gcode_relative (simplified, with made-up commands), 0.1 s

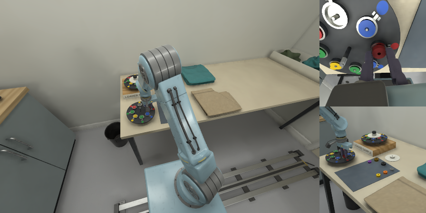R 532 136 63, 1 0 -100, 17 -99 0, 23. Camera 17 167 639, 65 -15 -74, -23 -97 0

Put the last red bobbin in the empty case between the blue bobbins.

G91 G1 X0.1 Y0.0 Z-1.1 A0.0 B0.0 C0.0 S0.2
